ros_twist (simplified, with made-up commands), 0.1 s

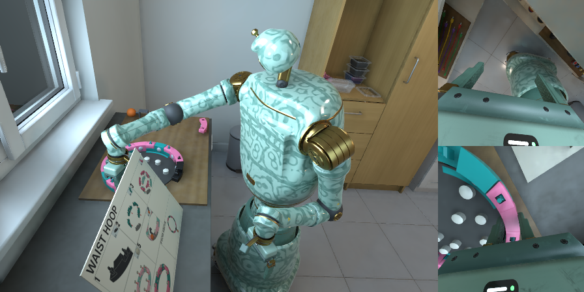R 620 -156 827, 0 0 -100, 69 72 0, 30. L 254 237 692, 0 0 -100, 0 -100 0, 110. Base. Camera 697 665 1533, -42 -73 -54, -89 45 8

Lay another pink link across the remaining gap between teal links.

right_twist: {linear: {x: -0.001, y: -0.001, z: -0.003}, angular: {x: 0.02, y: -0.01, z: 0.00}}
right_gripper: {position: 0.041}
left_twist: {linear: {x: 0.000, y: 0.000, z: 0.000}, angular: {x: 0.00, y: 0.00, z: 0.00}}
left_gripper: {position: 0.110}
cmd_vel: {linear: {x: 0.000, y: 0.000}, angular: {z: 0.00}}
